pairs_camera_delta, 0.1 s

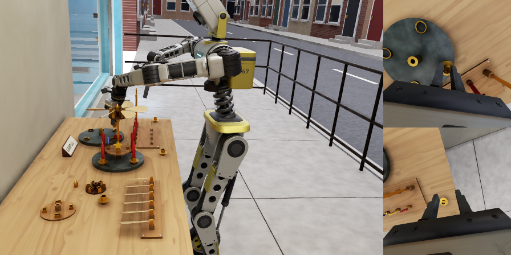R -254 -180 1907, -26 91 31, -4 -33 94, 40. L -372 -29 1684, -21 87 44, 64 -22 73, 17. Base. Camera 610, 5 -94 -33

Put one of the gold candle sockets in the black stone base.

R: position x=+0 y=+0 z=+0 | L: position x=+0 y=+9 z=+3 rotation rx=+0.0 ry=+0.3 rz=+0.3 grip=-6 | base forward=+0 left=+0 turn_left=+0.0
